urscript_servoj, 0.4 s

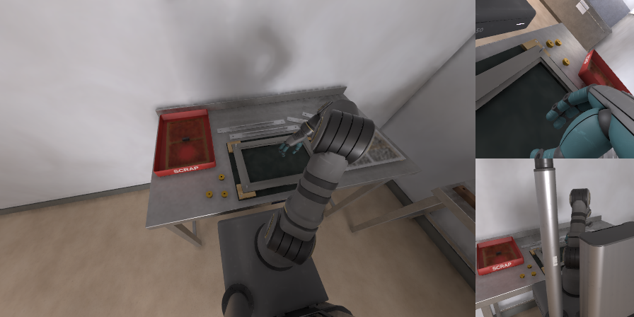R joints 37 28 -1 95 29 83 -139, 385 -161 76, 0 0 -100, 0 100 0, 37, tips 13 14 104, 20 64 105, 5 64 105. Torso joints 522. Base. Head -12 54. Camera 11 145 629, 57 -12 -81, -20 -98 0
servoj([0.6528, 0.4880, -0.0220, 1.6553, 0.5036, 1.4567, -2.4213])
rq_move(138)
set_thumb([0.013, 0.014, 0.104])
set_index([0.020, 0.064, 0.105])
set_middle([0.005, 0.064, 0.105])
set_torso([0.522])
set_base([0.000, 0.000, 0.0000])
set_head([-0.2015, 0.9497])

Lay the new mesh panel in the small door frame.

servoj([0.6536, 0.4893, -0.0221, 1.6539, 0.5038, 1.4577, -2.4219])
rq_move(139)
set_base([0.000, -0.114, 0.0000])
set_head([-0.2034, 0.9494])
